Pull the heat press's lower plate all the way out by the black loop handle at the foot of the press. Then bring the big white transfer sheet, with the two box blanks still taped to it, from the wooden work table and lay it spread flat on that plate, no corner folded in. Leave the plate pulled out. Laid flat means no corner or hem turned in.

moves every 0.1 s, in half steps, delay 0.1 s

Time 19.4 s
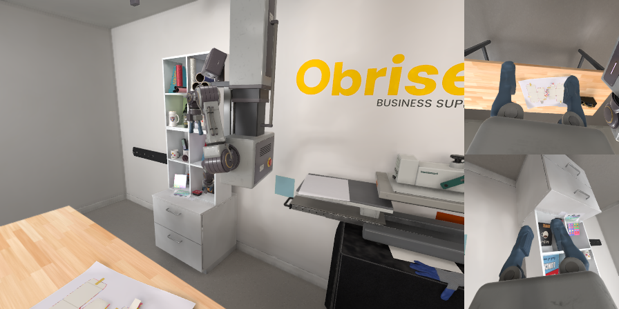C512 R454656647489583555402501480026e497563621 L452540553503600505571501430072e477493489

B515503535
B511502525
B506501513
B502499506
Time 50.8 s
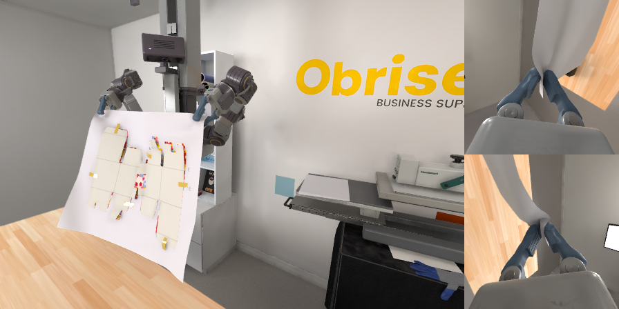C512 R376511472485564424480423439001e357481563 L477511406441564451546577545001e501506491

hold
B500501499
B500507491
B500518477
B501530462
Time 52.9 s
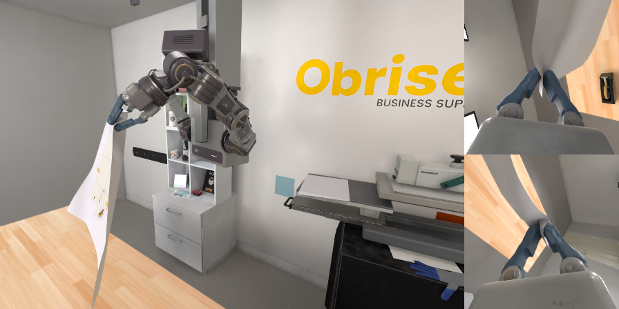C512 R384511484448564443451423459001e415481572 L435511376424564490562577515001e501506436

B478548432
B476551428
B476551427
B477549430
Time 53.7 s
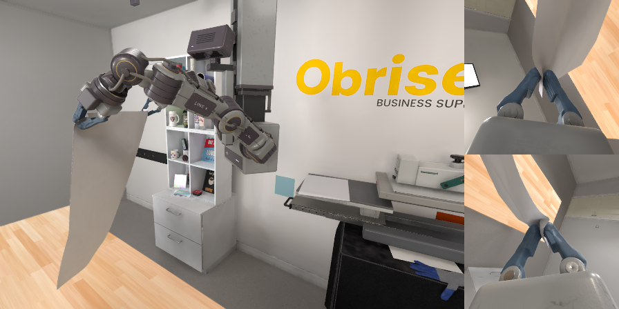C512 R406511503430564467439423480001e468481573 L412511384426564519563577490001e496506414

B496508488
hold
B501499501
B500499499
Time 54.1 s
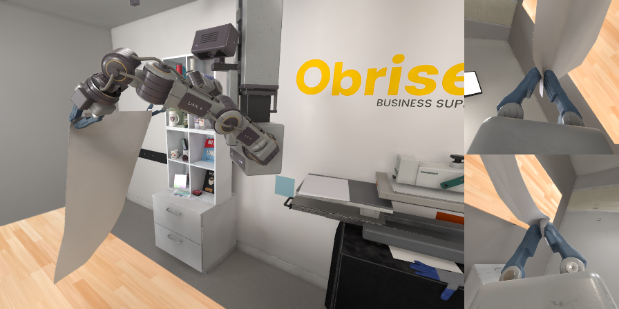C512 R410511505428564471438423483001e475481572 L409511386427564523563577487001e494506412

B500500498
B499501497
B499501496
B499500495
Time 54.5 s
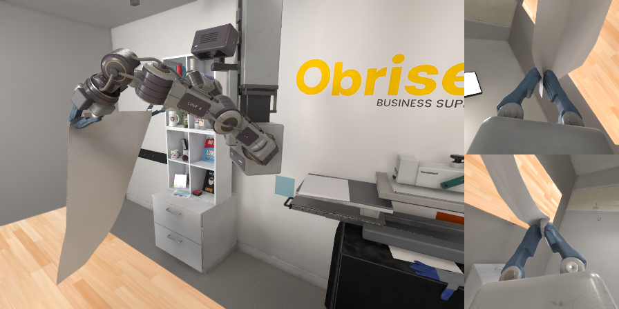C512 R409511506428564471438423484001e475481572 L409511386427564523563577486001e494506412

B499500495
B499501495
B499501494
B500500494
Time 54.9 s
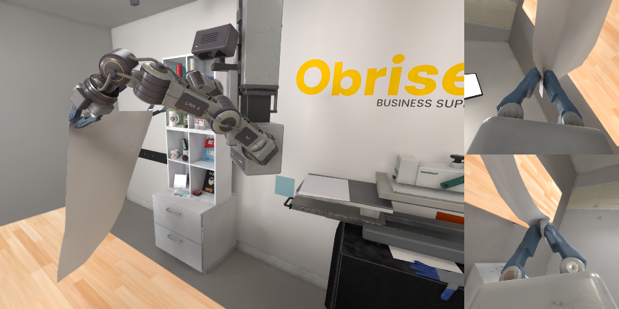C512 R410511508428564472438423484001e477481573 L407511388427564524562577485001e493506412

B499500493
B499500493
B499501492
B499501492
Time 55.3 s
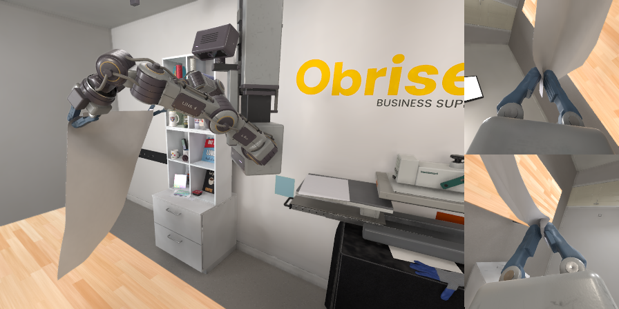C512 R410511510427564474438423486001e478481574 L405511390428564526562577484001e491506413

B499501492
B499500492
B499500491
B498500491
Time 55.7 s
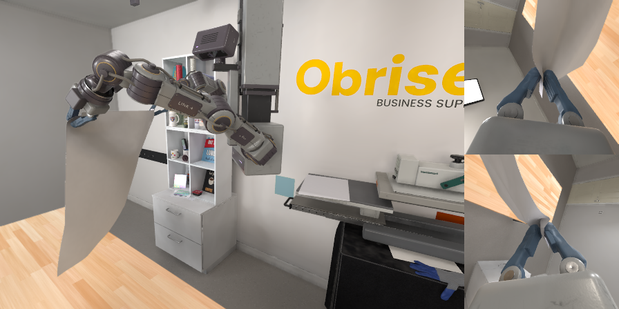C512 R410511513427564476437423487001e480481575 L403511393428564528562577483001e489506414

B498501491
B499501491
B499501491
B499500491
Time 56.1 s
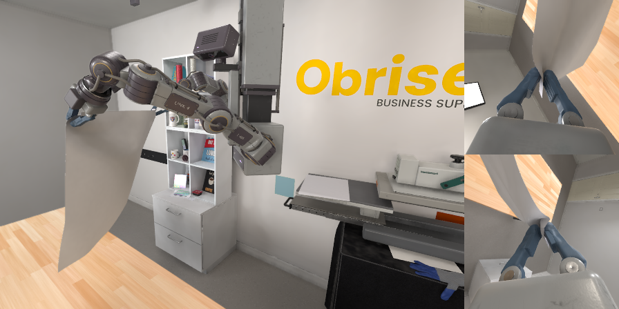C512 R411511516426564478437423489001e483481576 L400511396429564529561577481001e487506415

B499500491
B499500492
B499501492
B499501492
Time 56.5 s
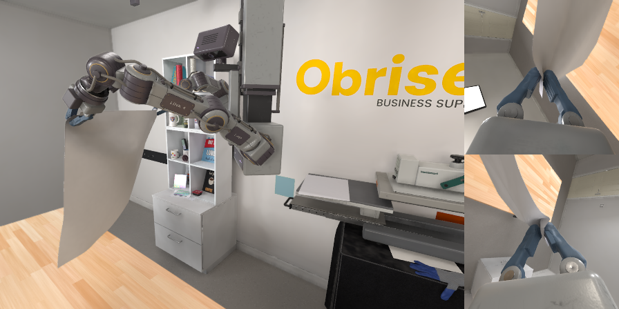C512 R412511519426564480437423491001e485481577 L398511400430564531561577479001e485506416

B499501492
B499500492
B499500493
B499500494
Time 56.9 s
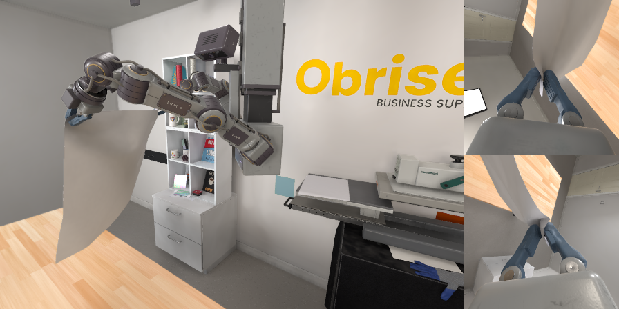C512 R412511521425564481437423492001e487481578 L395511403431564533560577478001e483506417

B499501494
B499501494
B499500495
B499500496
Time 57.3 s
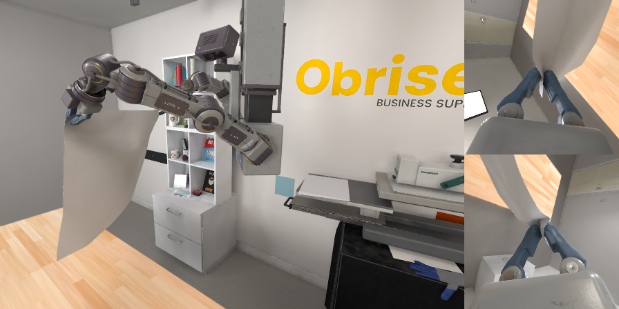C512 R413511523425564483436423493001e488481579 L394511405431564534560577477001e482506417

B500500496
B500500497
B500500498
B499500498
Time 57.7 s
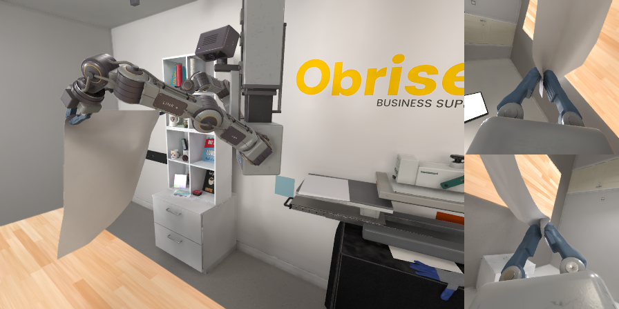C512 R413511525425564484436423494001e489481579 L393511407432564535560577476001e481506418

hold
hold
hold
B500500499
